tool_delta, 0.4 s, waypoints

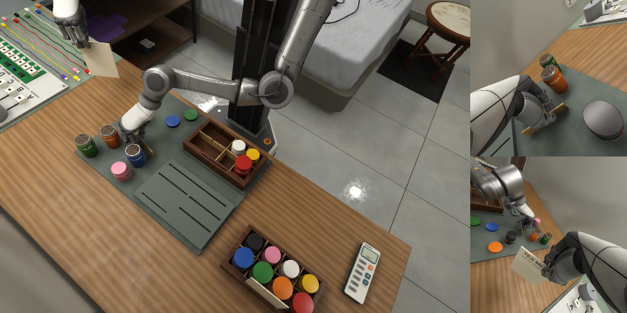R -425 548 726, 0 100 -1, 7 -1 -100, 0, tips 18 46 133, 25 60 134, 7 58 132, -11 43 71. L -255 726 496, 0 100 0, 75 0 66, 0, tips 17 -43 134, 24 -58 133, 6 -58 132, -11 -43 71. Base. Camera 770, 8 85 52, 100 -10 0

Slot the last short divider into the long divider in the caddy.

R500500500t504520491i498490496m499491495r500500500 L500501493t503486495i498509496m500509495r500500500 B500500500
